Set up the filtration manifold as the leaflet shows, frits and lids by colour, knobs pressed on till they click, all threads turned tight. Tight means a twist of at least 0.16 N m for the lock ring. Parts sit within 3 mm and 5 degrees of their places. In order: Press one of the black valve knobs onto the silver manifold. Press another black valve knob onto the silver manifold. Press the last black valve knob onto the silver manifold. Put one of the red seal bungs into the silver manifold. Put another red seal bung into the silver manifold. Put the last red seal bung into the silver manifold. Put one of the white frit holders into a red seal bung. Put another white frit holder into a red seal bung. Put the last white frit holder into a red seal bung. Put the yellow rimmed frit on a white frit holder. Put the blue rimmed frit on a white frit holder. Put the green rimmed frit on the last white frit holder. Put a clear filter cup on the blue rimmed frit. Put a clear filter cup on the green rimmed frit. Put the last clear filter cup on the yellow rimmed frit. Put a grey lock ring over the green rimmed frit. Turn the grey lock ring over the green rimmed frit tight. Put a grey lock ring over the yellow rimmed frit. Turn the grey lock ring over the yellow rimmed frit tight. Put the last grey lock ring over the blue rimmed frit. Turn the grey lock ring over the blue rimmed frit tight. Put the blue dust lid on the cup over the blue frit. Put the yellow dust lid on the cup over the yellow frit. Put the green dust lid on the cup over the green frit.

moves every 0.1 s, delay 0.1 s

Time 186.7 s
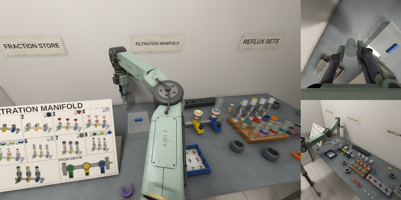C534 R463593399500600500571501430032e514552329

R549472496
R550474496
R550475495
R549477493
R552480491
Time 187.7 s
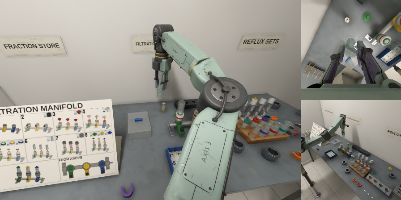C533 R516571390500600501571501430032e544543312

R550498478
R550501476
R549504475
R549505474
R548505475
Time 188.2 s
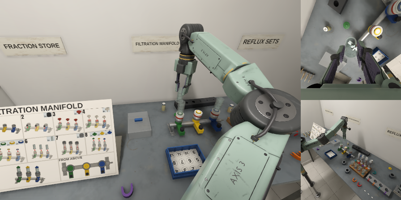C534 R542571378500600501572501430032e561543298

R544505477
R537505480
R529504484
R517502491
R509501496
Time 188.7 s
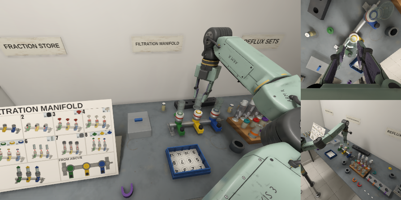C533 R561573368500600500571500430032e571545284

R503500498
R502500499
hold
hold
hold
R500508501
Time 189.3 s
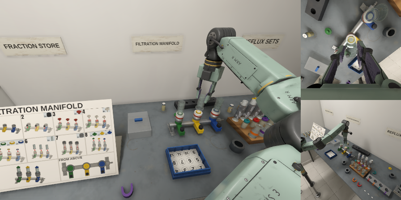C534 R563574367500600500571500430032e572545283

R501516501
R501519501
R500514501
R500507500
hold
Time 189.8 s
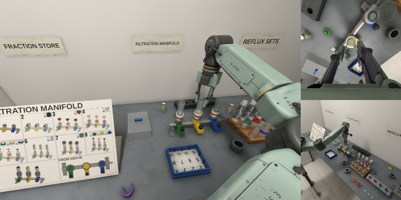C534 R563580367500600500571500430032e573548283

R500502500
hold
R500502500500500500511
hold
hold
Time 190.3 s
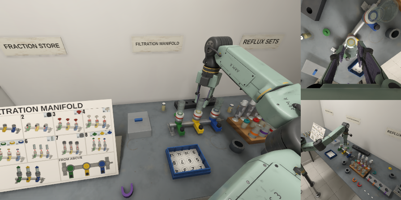C534 R563580367500600500572500430036e574548282

hold
R500498500
R500489500
R500479500
R501474498500498500500
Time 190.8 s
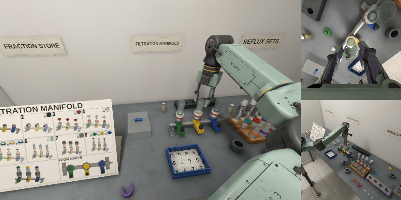C534 R563578367500600500571500430043e573548282

R504476495500495500530
R513483485500491500500
R522490475500488499500e511502480
R530495465500484499500
R534498461500482500500
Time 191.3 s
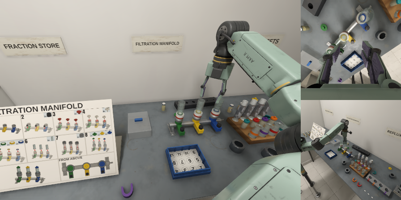C533 R569569360500600501581500441062e573544279

R538501459499481500500e514504461
R540505460499480500500e511502460
R541511465499480500500e509504464
R542517469499481500500e509509469
R542523473500481500500e507507472
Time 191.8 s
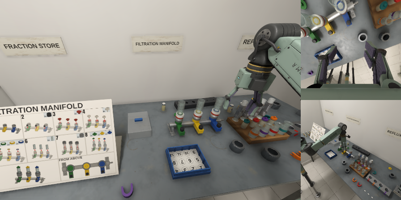C533 R590571340500600500596500472073e580547259

R543528476500481500500e506509475
R543531479500480500500
R541532483500480500500
R541535486500480500500e505511490
R542537487499481499500e503509493
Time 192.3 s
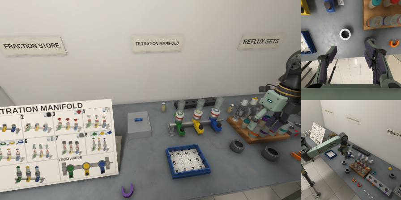C534 R611586329499600501600501507073e584554248

R540535489500481499500
R537534490500482499500
R531529492500486499500
R524522494500491499500
R515514496
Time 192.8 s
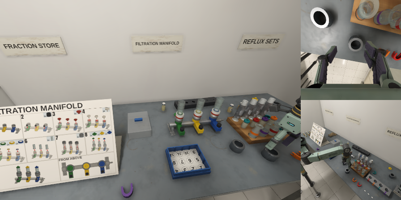C533 R630603324500600500593500536073e587561247

R508507498
R503503500
R501501500500499500500
hold
hold
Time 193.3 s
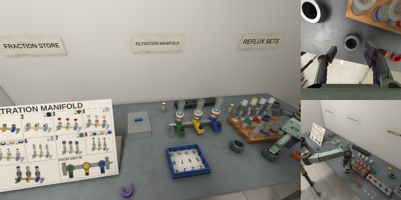C534 R634606323500600500592500539073e587564247

R500508502
R500517504
R500524503
R500524501500500500488
R500520500
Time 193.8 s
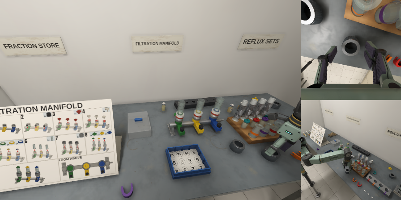C534 R634614324500600500592500539073e588566247

R500514500
R500508500
hold
hold
R500499500500500499477
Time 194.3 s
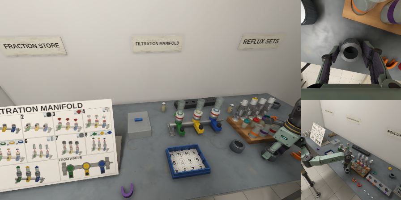C534 R634619324500600500592500539061e588570247

hold
hold
hold
hold
hold
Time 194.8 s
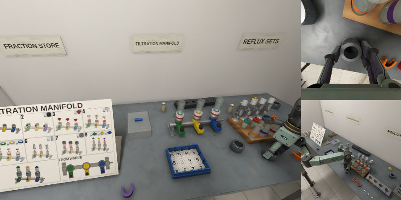C534 R634619324501600500592499539051e588569246

hold
hold
hold
hold
R500490500500498501500
R499478500500496501500
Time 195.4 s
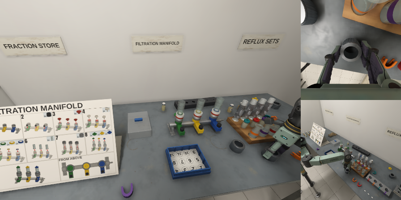C534 R634619324500600500592500539051e588569246

R498466500500491500500
R494461501500486500500
R485459503500483500500
R474460504500482500500
R465463505500481500500
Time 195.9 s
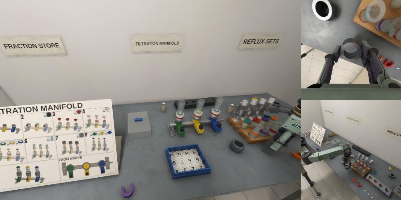C534 R629601324500600500582500558051e587562248

R460466506500481500500
R458471507500481501500
R457473508500481501500
R455474508500481501500
R455476509500481500500
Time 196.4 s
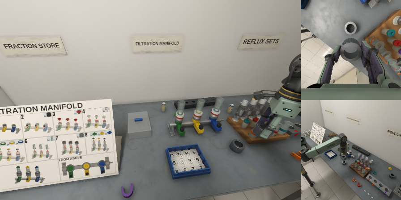C534 R608584328501600501558499582051e584553246

R454477511499481501500
R454479514499481501500
R453482517500481501500
R454485518500481500500
R454486521500481500500
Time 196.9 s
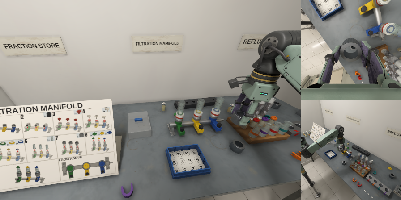C534 R585573334500600500527500596051e582548250

R454489523500481501500
R455492525500481501500e495500532
R455494527500480500500e494502536
R457496529500481500500
R458498529500481500500
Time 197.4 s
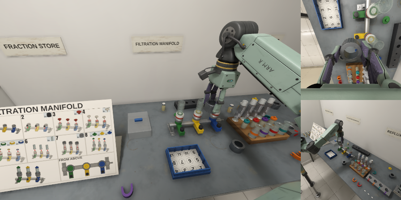C534 R561569347501600500492500600051e579547265

R458499530500481500500
R461500529501483500500
R467500525501487501500
R475500519501491501500
R484499512
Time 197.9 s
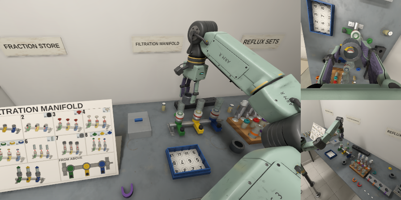C534 R542569361500600500464500593051e572546284

R492499506500498500500
R497500502
R499500501
hold
hold
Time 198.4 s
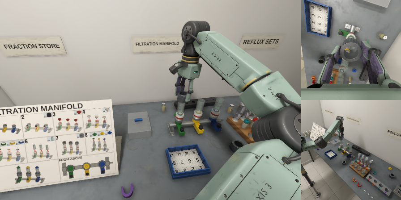C534 R538569364500600500461500592051e569546288

hold
R499510499
R499521499
R499530500
R500533500
R500536500
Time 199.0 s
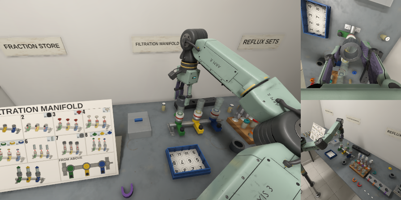C534 R538576364500600500461500592051e571549287

R500535500e507509493
R500531500e504500492
R500525500e504500492
R500518500
R500513500
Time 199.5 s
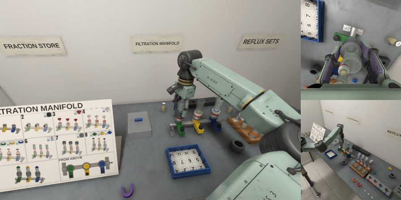C533 R538593364500600500461500592051e575553284

R500508500
hold
hold
R500503500500522500500
R500503500500544500500
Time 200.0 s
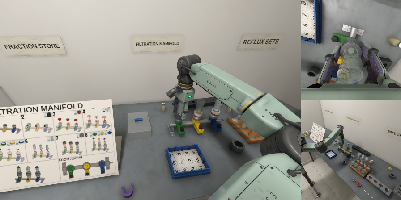C533 R538596364500600500461500592051e575555284

R500502500500555500500
R500502499500555500500
R500502499500554501500
R500502499500555501500e500496497
R500502499500556500500e500498498
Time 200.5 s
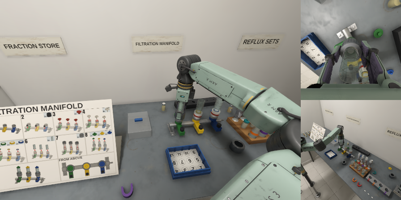C534 R538596364500600500545500589051e574548282

R500502499500556500500e499497498
R500502498500555500500e500500500
R499502498500556500500
R499502498499555500500e501503501
R499502498499556500500
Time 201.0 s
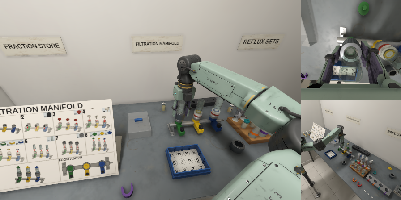C534 R538596364500600501599500512051e573547281

R499502498499555501500e502505501
R499502498500555501500e502504501
R499502498500556501500
R498502498500555501500e500501501
R498502498500556501500
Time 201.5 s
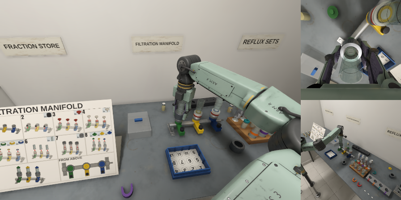C534 R538596364501600501566500425051e573547281

R498502498500555501500e502504500
R498502498500555501500e502505500
R498501499501556501500
R498501499501555501500
R498501499501551501500e501498497
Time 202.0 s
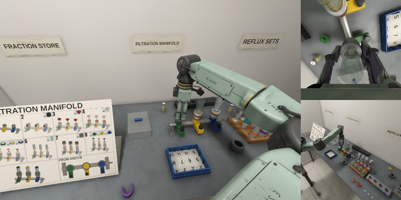C534 R538596364501600500474500403051e573546282

R498501499501533501500e504507500
R498501499501514500500
hold
hold
hold
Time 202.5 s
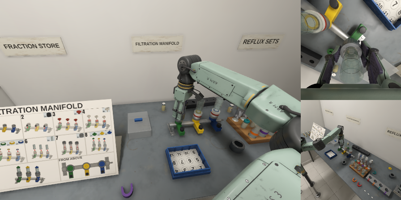C534 R538596364500600500431500427051e573546281

R498500500500500500510
hold
hold
hold
R500499500501497500500
R500500500500478500500
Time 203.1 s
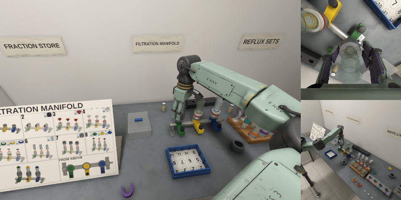C533 R538596364500600500431500427061e573546281

R500500500500458500500
R500501500500448500500
R500500500500446500500
R500500500500445500500e504517506
R500500500500444500500
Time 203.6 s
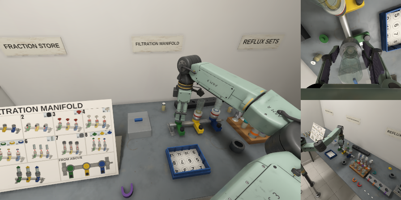C533 R538596364500600500492500400061e575552283

R500501500500446499500
R500500500500445499500e500501501
R499500500500445500500
R500499500500446500500
R500501500500445500500e499496499
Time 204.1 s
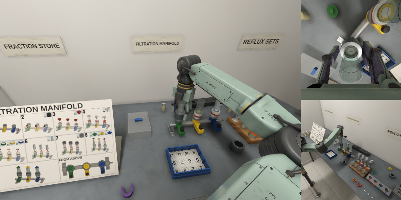C533 R538596364500600500579500438061e576556284

R500500500500444500500
R500499499500445500500
R500500500500445500500e500499500
R501501501500445500500
R500500500500446499500e500502501
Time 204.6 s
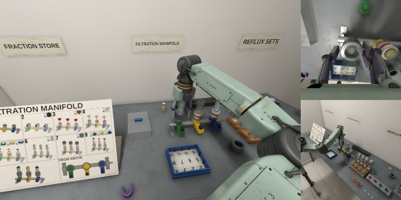C534 R538596364500600500595500532061e576557284

R500501500500444500500e499498500
R500500500500444500500
R500499499500444500500e501503500
R500500500500445500500e499497500
R500500501500446500500
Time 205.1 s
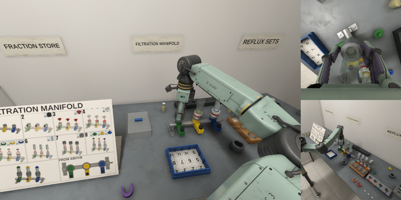C533 R538596364500600500526500597061e576557285

R500499500500446500500e501503500
R500501500500446500500e500497498
R500500500500445499500
R500500499500445499500e500503502
R500500500500448500500e499497500
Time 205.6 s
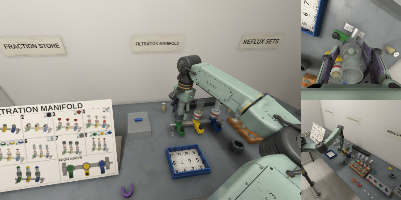C533 R538596364500600500435500576061e576556284

R501500500500467500500e498491498
R500499500500488500500
R499500500500498500500
hold
R500500500500500500477
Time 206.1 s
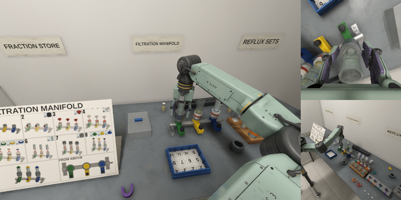C534 R538596364500600500407500536061e576555284

hold
hold
hold
hold
hold
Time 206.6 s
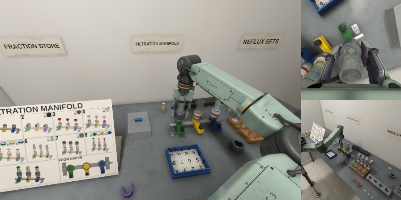C533 R538596364500600500407500536051e576555284

R499501500500504500500
R499501500500522500500
R499501500500542500500
R499501500500553500500
R500501500500555500500
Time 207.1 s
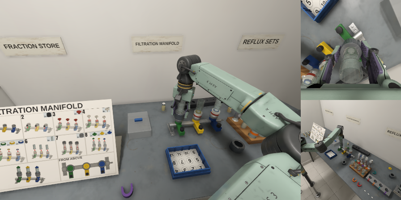C533 R538596364500600500421500561051e575553283

R500501500500555500500e495482494
R500501500500555500500e497490496
R500501500501556500500e500498498
R500501499501556500500
R500501499501556500500e502502499
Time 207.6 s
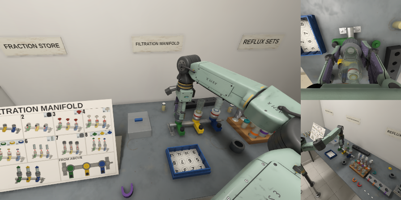C534 R538596364500600500506500600051e573547282

R500501499501555500500
R500500499500554500500e502505500
R500500498500555500500
R500500498500555500500e502503499
R500500498500555500500e502503499
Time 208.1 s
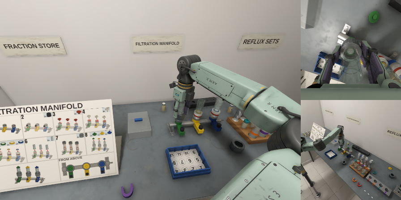C534 R538596364500600500587500550051e573547282

R499500498500555500500
R499500498500554500500e500500499
R499500498500555500500e500499499
R499500498499555500500e501503501
R499500498499555501500e501502500
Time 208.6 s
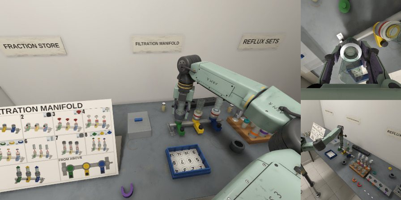C534 R538596364500600501590500455051e573547281

R498500498500554501500e500500500
R498500498500554501500e501502500
R498500498500555501500
R498500498500556501500e502504501
R498500499500554501500e502504500
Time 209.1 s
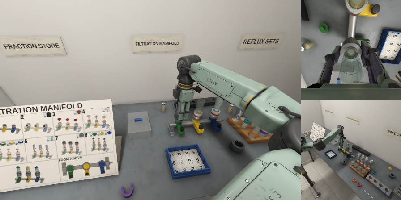C534 R538596364501600500512500401051e573547281

R498500499501554501500
R498500499501551501500
R498500499501532501500
R498500500500513500500
R498500500500502500500
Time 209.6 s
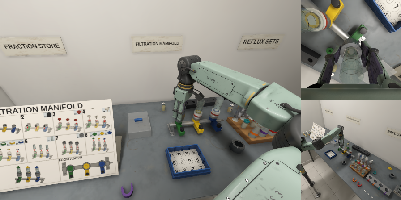C534 R538596364500600500433500426051e572544280

hold
hold
hold
R498500500500499500510
hold
hold
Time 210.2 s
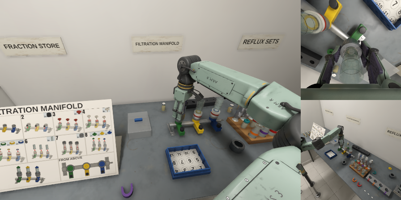C533 R538596364500600500431500428051e572544280

hold
R500500500501496500500
R500500500500478500500
R500500500500458500500
R500500500500447500500
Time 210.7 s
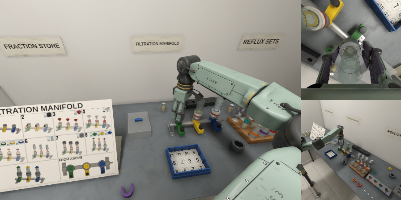C533 R538596364500600500440500420061e573545281

R500500500500446500500e506519505
R500500500500446500500
R500501500500446500500
R500500500500445500500
R500500500500445500500
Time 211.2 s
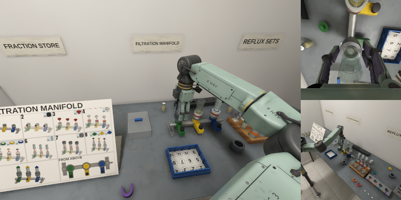C534 R538596364500600501532501405061e575553283

R500500500500445499500
R500501500500446499500e500500501
R500500500500445500500
R500499500500445500500e500501501
R500501500500446500500e499497499
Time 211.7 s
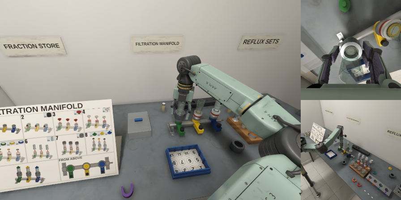C533 R538596364500600500597500474061e576557284

R500500500500445499500
R500499499500445500500e500501501
R500500500500445500500e499496500
R500500500500445500500
R500500500500445500500e500503502
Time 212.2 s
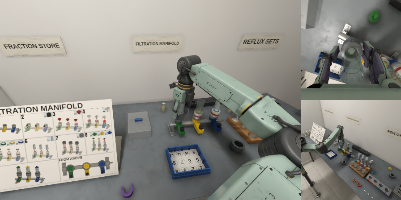C534 R538596364500600500576500565061e576556284

R500501500500446500500e499498501
R500500500500445499500
R500499500500445500500e500502501
R500500500500444500500e499497500
R501500500500445500500
